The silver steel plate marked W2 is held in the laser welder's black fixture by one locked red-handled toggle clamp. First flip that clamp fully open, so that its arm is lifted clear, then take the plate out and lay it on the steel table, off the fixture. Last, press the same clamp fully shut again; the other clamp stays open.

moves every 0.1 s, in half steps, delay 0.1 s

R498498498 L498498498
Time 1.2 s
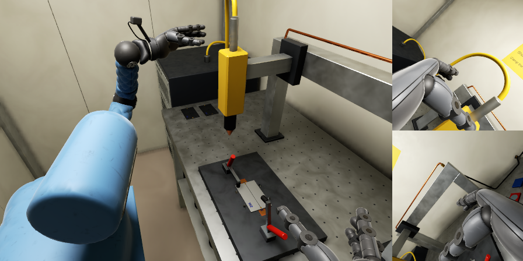C535 R547581302505505600599512495096t517487622i529606624m506607625r482607621e521628198 L501543433599501489489505401096t517513622i529394624m506393625r482393621e424604453

E510498
E535493
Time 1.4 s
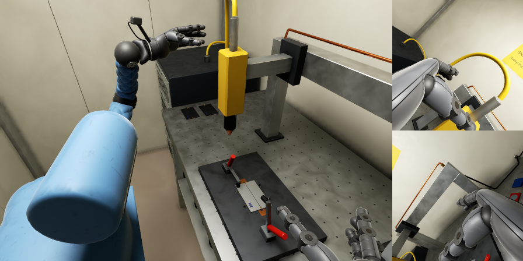C535 R547581302505505600599512495096t517487622i529606624m506607625r482607621e521628198 L502543433599501489489505401096t517513622i529394624m506393625r482393621e424604453

E569486
E598480
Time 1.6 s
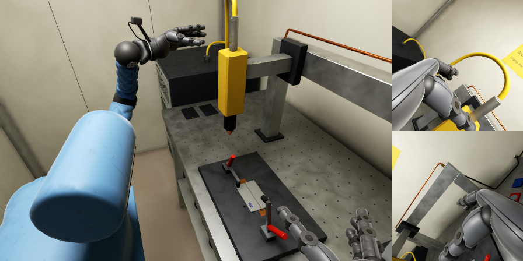C535 R547581302505505600599512495096t517487622i529606624m506607625r482607621e520628197 L502543433599501489489505401096t517513622i529394624m506393625r482393621e424604453

E613477
E608477
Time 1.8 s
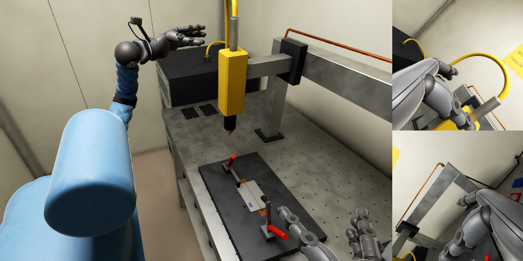C535 R547581302505505600599512495096t517487622i529606624m506607625r482607621e520628197 L502543433599501489489505401096t517513622i529394624m506393625r482393621e424604453

E585482
hold
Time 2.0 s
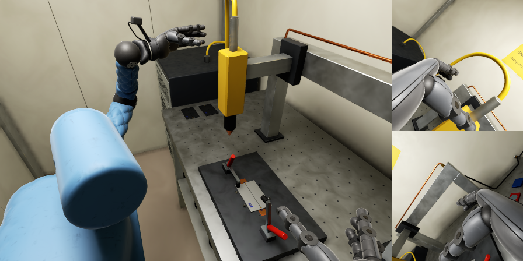C535 R547581302505505600599512495096t517487622i529606624m506607625r482607621e520628197 L502543433599501489489505401096t517513622i529394624m506393625r482393621e424604453

hold
hold
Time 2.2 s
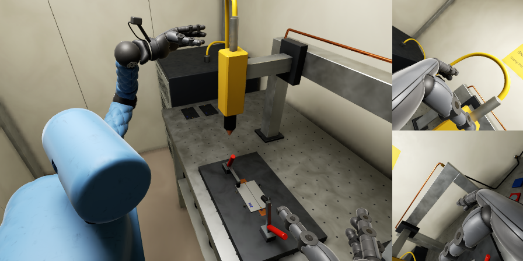C535 R547581302505505600599512495096t517487622i529606624m506607625r482607621e520628197 L502543433599501489489505401096t517513622i529394624m506393625r482393621e424604453

hold
hold
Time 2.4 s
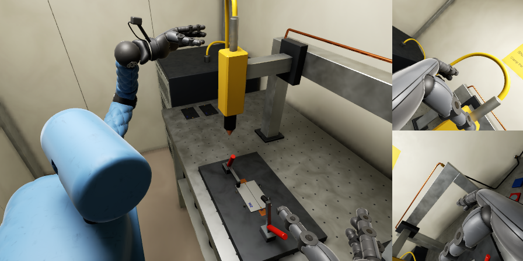C535 R547581302505505600599512495096t517487622i529606624m506607625r482607621e520628197 L502543433599501489489505401096t517513622i529394624m506393625r482393621e424604453

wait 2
L493504496509502502500t500497501i500503501m500504500r500504500
L488514489520506505500t500491502i499509501m500509500r501510500
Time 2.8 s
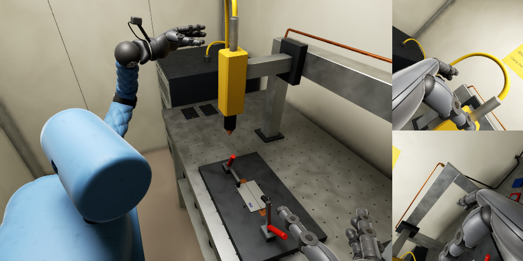C535 R547581302505505600599512495096t517487622i529606624m506607625r482607621e520628197 L502543432599502488488506401096t517513622i529394624m506393625r482393621e423605453

L482524484530510509500t500489501i499511501m500512500r501512500
L481532480539514511500t500489501i499512500m500512500r501512500
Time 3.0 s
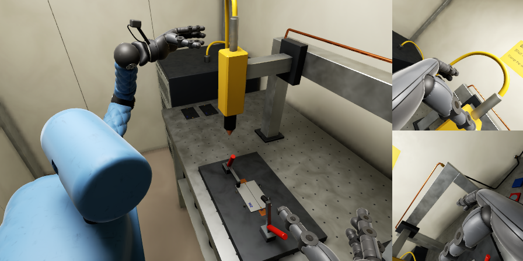C535 R547581302505505600599512495096t517487622i529606624m506607625r482607621e520628197 L501544432599504487486512402096t517510623i529398625m506397625r482397621e421606453

L482538475547518514500t500489500i499511500m500512500r501512500
L482540472552518515500t500489500i499512500m500512500r501512500
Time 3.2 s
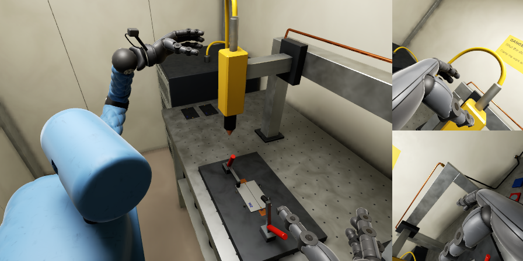C535 R547581302505505600599512495096t517487622i529606624m506607625r482607621e520628197 L499548429598510483481525405080t517502624i528406625m506405625r483405621e413608453

L483540471552518515500t500489500i499512500m500512500r501512500
L487542472552520515500t500489500i499511500m500512500r501512500
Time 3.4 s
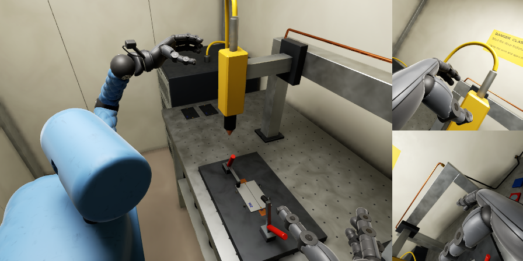C535 R547581302505505600599512495096t517487622i529606624m506607625r482607621e520628197 L497553426596519479473541413066t517495624i527413625m506413625r484413621e402610451

L490542472553520513500t500490500i500505500m500505500r500505500
L492542471551520512500t500497500i500504500m500505500r500504500e445506477
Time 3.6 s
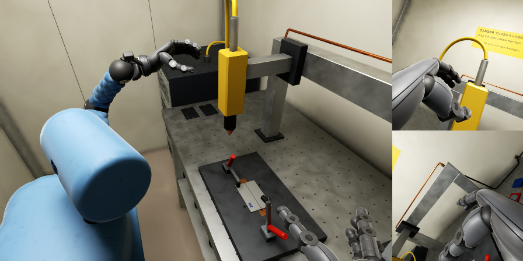C535 R547581302505505600599512495096t517487622i529606624m506607625r482607621e520628197 L496559423593529477464556425052t517489624i526421625m506420625r484420621e393610448

L494540471550520513500t500498500
L496540472552520515500t500501500i500501500m500501500
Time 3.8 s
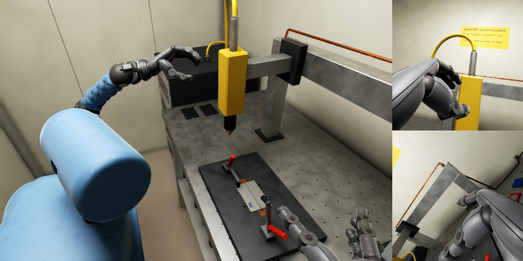C535 R547581302505505600599512495096t517487622i529606624m506607625r482607621e520628198 L495564420590538477456567440045t517484624i526423625m506422625r485423621e386611445

L499542472553520513500t500493499i500505499m500502499
L502542472553522513500t500498500i500501500m500501500
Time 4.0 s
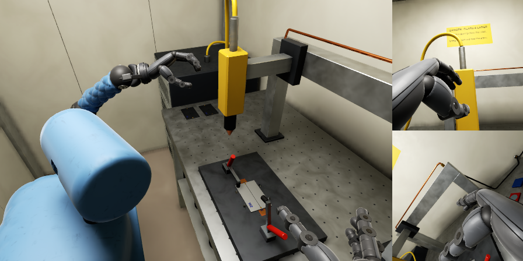C535 R547581302505505600599512495096t517487622i529606624m506607625r482607621e521628198 L495569417586547479449574457044t517484624i526424625m506424625r485424621e383611443

L504542472553522513500t500495500i500503500m500502500
L507544471553520513500t500501500i500498500m500500501
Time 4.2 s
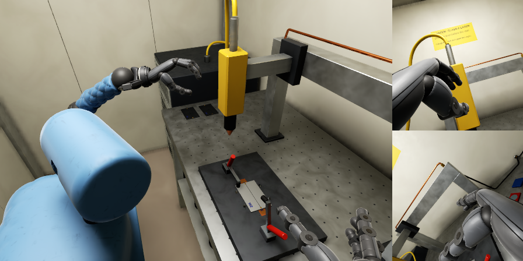C535 R547581302505505600599512495096t517487622i529606624m506607625r482607621e521628198 L495574414582555482442578477039t517481623i526427624m506425624r485424621e382611443

L510544471553520513500
L512544473553522513500m500499500
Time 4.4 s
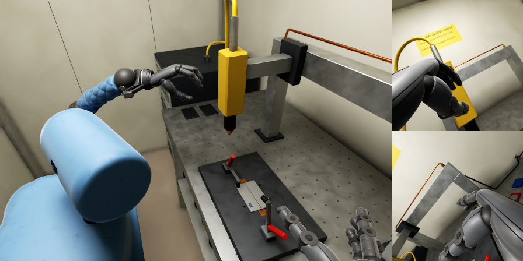C535 R547581302505505600599512495096t517487622i529606624m506607625r482607621e521628198 L496579412578562488437578497038t517480624i526427625m506426625r485424621e383610443

L514546472550522513500
L516546474550522513500
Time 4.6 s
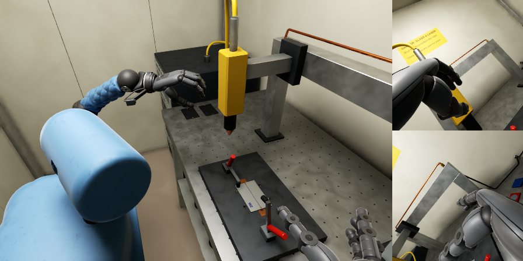C535 R547581302505505600599512495096t517487622i529606624m506607625r482607621e521628198 L497585409574567494434573517040t517481624i526425624m506425625r485424621e386610445

L516544474553522513500
L519544474551522512500
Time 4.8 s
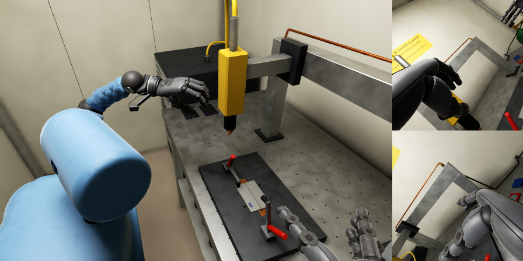C535 R547581302505505600599512495096t517487622i529606624m506607625r482607621e521628198 L499590406570572501433565536041t517482623i526425624m506425625r485424621e391610447

L520546472551522512500
L520546475551522512500
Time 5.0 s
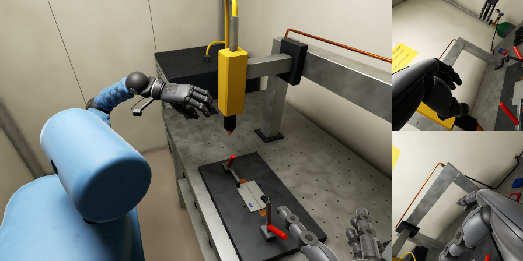C535 R547581302505505600599512495096t517487622i529606624m506607625r482607621e521628198 L501595404567574510434553553041t517482623i526425624m506425625r485424621e399611450

L520544475550524513500e588504516
L522544476550524513500e590500509
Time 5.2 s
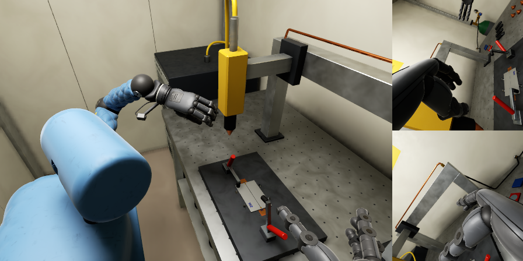C535 R547581302505505600599512495096t517487622i529606624m506607625r482607621e521628198 L504601402565574519437538567041t517482623i526425624m506425625r485424621e407612452

L522544476551522512500e588498505
L522544476550522513500
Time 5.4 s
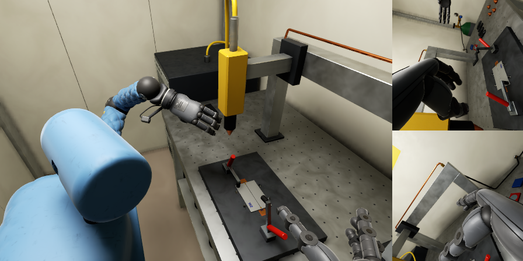C535 R547581302505505600599512495096t517487622i529606624m506607625r482607621e521628198 L506606399563573527442521579041t517482623i526425624m506425625r485424621e417612454

L522542476550524513500
L520542478549524512500
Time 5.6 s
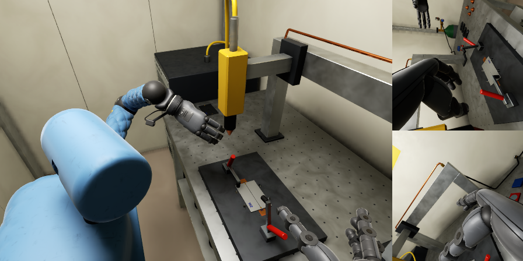C535 R547581302505505600599512495096t517487622i529606624m506607625r482607621e521628198 L509611397562570536448502586041t517482623i526425624m506425625r485424621e426612454

L519538482544522511500
L519534488537518510500
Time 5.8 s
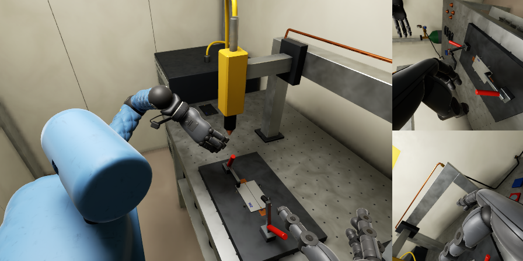C535 R547581302505505600599512495096t517487622i529606624m506607625r482607621e521628198 L511616395563565543457484589041t517482623i526425624m506425625r485424621e435612453

L518528495524512506500
L514522499514508502500
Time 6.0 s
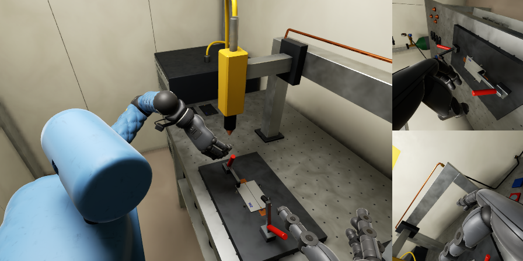C535 R547581301505505600599512495096t517487622i529606624m506607625r482607621e521628198 L514619394563561547464469588041t517482623i526425624m506425625r485424621e442612452

L507510501
hold
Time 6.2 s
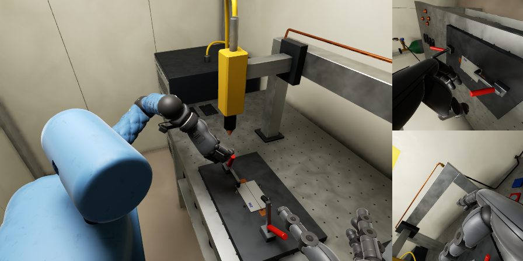C535 R547581301505505600599512495096t517487622i529606624m506607625r482607621e521628198 L516622394564559549467463587041t517482623i526425624m506425625r485424621e444612451

L499498499500500500500
hold
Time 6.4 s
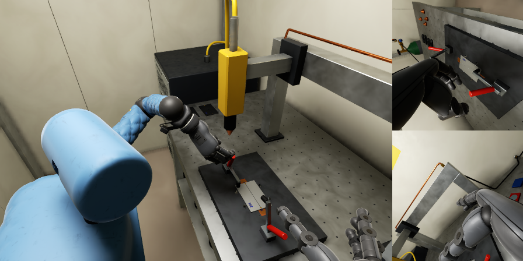C535 R547581301505505600599512495096t517487622i529606624m506607625r482607621e521628197 L516623394565559549468463587041t517482623i526425624m506425625r485424621e444613451

L501498499
L516504501
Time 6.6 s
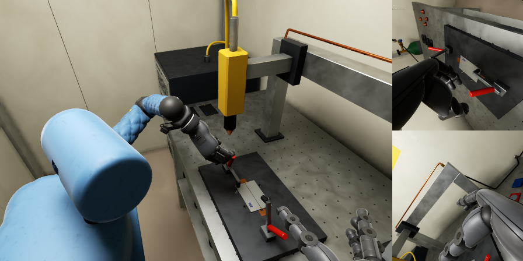C535 R547581301505505600599512495096t517487622i529606624m506607625r482607621e521628197 L516623394564559549468462587041t517482623i526425624m506425625r485424621e444613451

L534512504497498500500
L554520506496498499500
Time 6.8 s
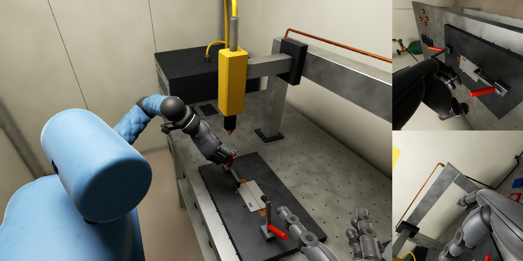C535 R547581301505505600599512495096t517487622i529606624m506607625r482607621e521628197 L518623394564559549468463587041t517482623i526425624m506425625r485424621e445613451

L564528510
L550538519
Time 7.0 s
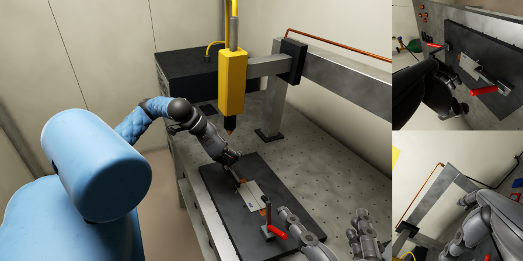C535 R547581301505505600599512495096t517487622i529606624m506607625r482607621e521628198 L524626395564560549467464587041t517482623i526425624m506425625r485424621e448615450

L528544526
L510538531503502500500
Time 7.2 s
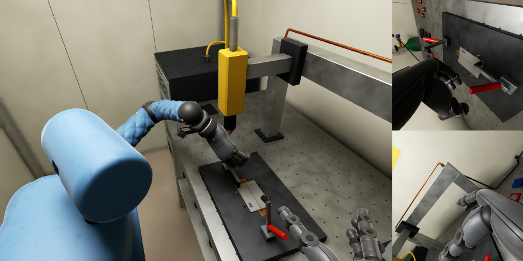C535 R547581301505505600599512495096t517487622i529606624m506607625r482607621e521628198 L530630396564560548467464587041t517482623i526425624m506425625r485424621e450618449

L498528531
L491510533
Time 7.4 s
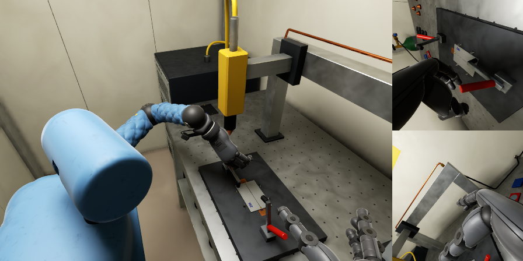C535 R547581302505505600599512495096t517487622i529606624m506607625r482607621e521628197 L532635400564559549468464587041t517482623i526425624m506425625r485424621e447620450

L489492530499500499500
L488488525490500496500
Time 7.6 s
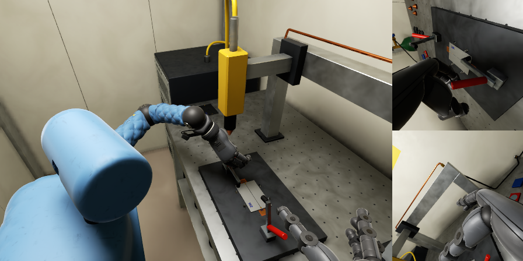C535 R547581301505505600599512495096t517487622i529606624m506607625r482607621e520628197 L531636403564559549468463587041t517482623i526425624m506425625r485424621e444621451

L490492520480500492500
L490494523471500490500
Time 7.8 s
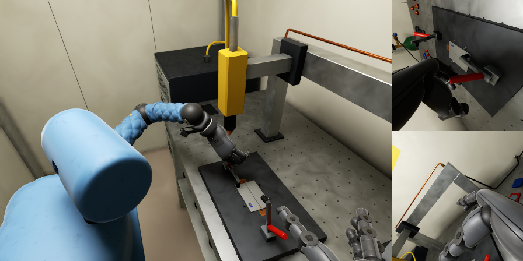C535 R547581301505505600599512495096t517487622i529606624m506607625r482607621e520628197 L530635406565560547468466588041t517482623i526425624m506425625r485424621e439621452

L488496527467500489500i500503500
L487496532464500489500i499508500
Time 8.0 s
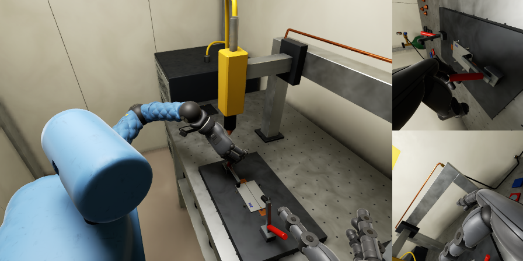C535 R547581301505505600599512495096t517487622i529606624m506607625r482607621e520628197 L530636407567562540467477591044t517482623i527419624m506425625r485424621e433622453

L485494535463500487500i499513500
L476496541464500486500i498519500
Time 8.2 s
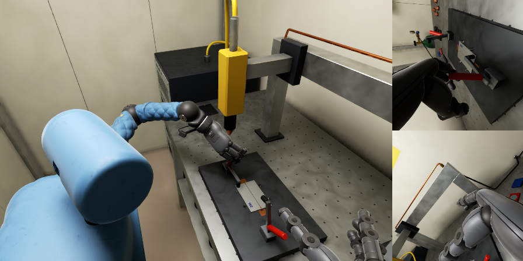C535 R547581301505505600599512495096t517487622i529606624m506607625r482607621e520628197 L529637409569565532466490594047t517482623i527411624m506425625r485424621e426623454

L468498550464500486500i498525500
L466504558465500487500i497531500
